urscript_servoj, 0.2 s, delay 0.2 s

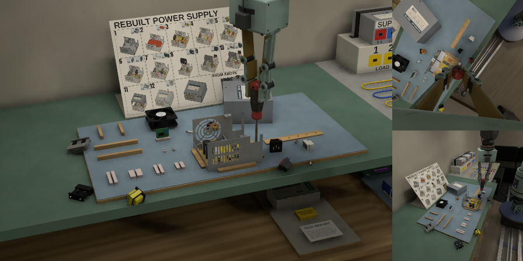R joints -39 38 83 -1 59 131, 709 534 211, 1 -1 -100, -100 2 -1, 30. Torso joints 67. Base. Camera -223 1558 816, 67 -59 -46, -67 -74 -3
servoj([-0.6737, 0.6713, 1.4472, -0.0218, 1.0238, 2.2784])
rq_move(211)
set_torso([0.067])
set_base([0.000, 0.000, 0.0000])

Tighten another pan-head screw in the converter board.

servoj([-0.6746, 0.6704, 1.4349, -0.0236, 1.0436, 2.5336])
rq_move(224)
set_base([0.000, 0.000, -0.0001])
